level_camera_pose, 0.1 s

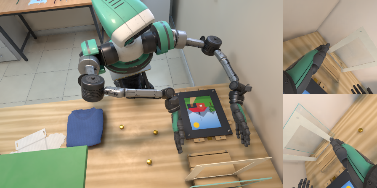R 193 761 293, 86 33 -38, -50 46 -73, 30, tips 55 104 74, 27 143 97, 4 154 102, -18 145 97, -40 121 87. L 348 776 314, -77 23 -60, -64 -31 71, 29, tips 56 -104 74, 27 -143 97, 4 -153 102, -18 -145 97, -40 -122 87. Base. Camera 922, -5 82 57, 100 6 0
R548690323586533462450546427030t500500500i500500500m500500500r500500500l500500500 L587694329423523440436469571029t500500500i500500500m500500500r500500500l500500500 B500500500

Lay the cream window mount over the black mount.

R547689316587525456450535421030l500502496 L586693322423514437436483575029t501501501r500501501l500498497
